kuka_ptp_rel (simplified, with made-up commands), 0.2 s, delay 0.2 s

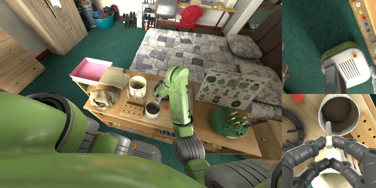R joints -23 -26 87 66 121 155 -2, 442 -13 248, 12 17 -98, -79 61 1, 4, tips 18 -9 146, 18 11 146, -18 5 145, -18 -5 145. L joints 90 -29 56 79 49 -133 110, 83 528 59, 0 0 -100, 87 -50 0, 126, tips 18 74 147, 18 -74 147, -18 -74 147, -18 74 147. Torso joints 759. Base. Camera 98 19 792, 51 14 -85, 26 -97 0

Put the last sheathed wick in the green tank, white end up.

R: PTP_REL {A1 9.39, A2 1.00, A3 0.93, A4 -2.02, A5 -0.93, A6 2.81, A7 -9.57}
R: GRIP(0.0)
L: PTP_REL {A1 -0.04, A2 -0.32, A3 0.88, A4 -0.02, A5 0.62, A6 -0.94, A7 0.68}
SET_torso({t1 -4.4})
